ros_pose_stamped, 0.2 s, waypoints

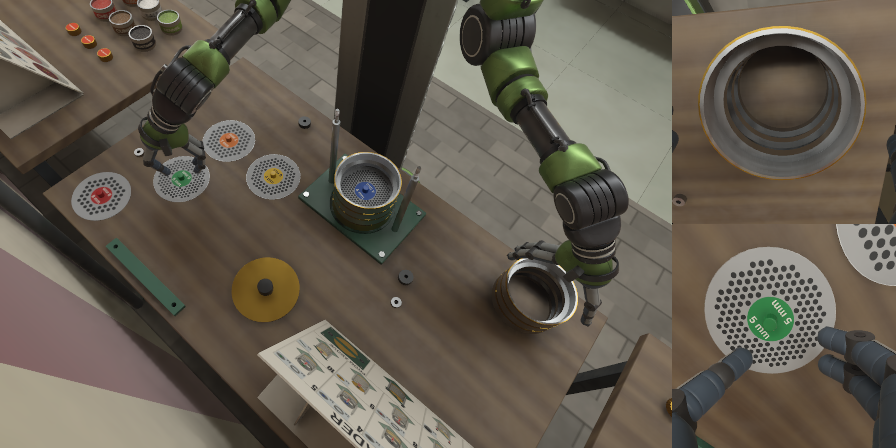R 387 -328 60, 0 1 -100, -60 80 1, 48, tips 0 -32 145, 12 33 146, -12 33 146. L 383 473 112, 0 -1 -100, 51 86 0, 126, tips 0 85 140, 12 -84 141, -12 -84 141. Base. Camera 788 147 851, -45 -12 -89, -35 93 6
right_pose: {position: {x: 0.3869, y: -0.3284, z: 0.0598}, orientation: {x: -0.316, y: 0.949, z: 0.005, w: 0.001}}
right_gripper: {position: 0.0482}
right_thumb: {thumb_x: 0.0000, thumb_y: -0.0324, thumb_z: 0.1452}
right_index: {index_x: 0.0115, index_y: 0.0328, index_z: 0.1462}
right_middle: {middle_x: -0.0115, middle_y: 0.0330, middle_z: 0.1464}
left_pose: {position: {x: 0.3827, y: 0.4731, z: 0.1117}, orientation: {x: 0.264, y: 0.964, z: -0.003, w: 0.002}}
left_gripper: {position: 0.1261}
left_thumb: {thumb_x: 0.0000, thumb_y: 0.0851, thumb_z: 0.1396}
left_index: {index_x: 0.0115, index_y: -0.0842, index_z: 0.1406}
left_middle: {middle_x: -0.0115, middle_y: -0.0842, middle_z: 0.1405}
base: {forward: 0.0000, left: 0.0000, turn_left: 0.000}

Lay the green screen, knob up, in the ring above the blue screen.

right_pose: {position: {x: 0.3862, y: -0.3464, z: 0.0536}, orientation: {x: -0.304, y: 0.953, z: 0.001, w: 0.000}}
right_gripper: {position: 0.0250}
right_thumb: {thumb_x: 0.0000, thumb_y: -0.0202, thumb_z: 0.1443}
right_index: {index_x: 0.0115, index_y: 0.0220, index_z: 0.1458}
right_middle: {middle_x: -0.0115, middle_y: 0.0219, middle_z: 0.1460}
left_pose: {position: {x: 0.3834, y: 0.4734, z: 0.1117}, orientation: {x: 0.264, y: 0.964, z: -0.003, w: 0.002}}
left_thumb: {thumb_x: 0.0000, thumb_y: 0.0848, thumb_z: 0.1392}
left_index: {index_x: 0.0115, index_y: -0.0843, index_z: 0.1405}
left_middle: {middle_x: -0.0115, middle_y: -0.0843, middle_z: 0.1404}
base: {forward: -0.0004, left: 0.0007, turn_left: 0.000}
